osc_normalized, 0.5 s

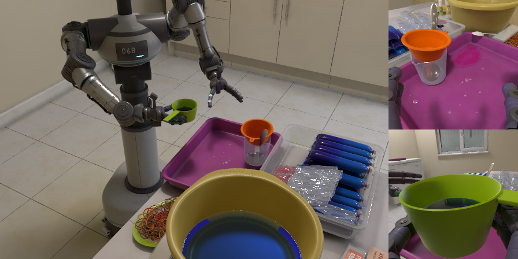R 473 100 150, 25 97 0, 97 -25 0, 59, tips 0 -35 97, 8 36 97, -8 34 97. L 430 243 142, 94 2 -33, -1 -100 -8, 83, tips 0 50 96, 8 -49 97, -8 -50 97. Camera 1437 -108 755, -80 20 -56, 25 97 -2

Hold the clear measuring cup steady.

[0.001, 0.002, -0.002, 0.000, 0.000, 0.000, -0.07, 0.000, 0.000, 0.000, 0.000, 0.000, 0.000, 0.000, 0.000, 0.000, 0.319, 0.265, -0.241, 0.040, -0.280, 0.098, -0.99, 0.000, 0.000, 0.000, 0.000, 0.000, 0.000, 0.000, 0.000, 0.000]
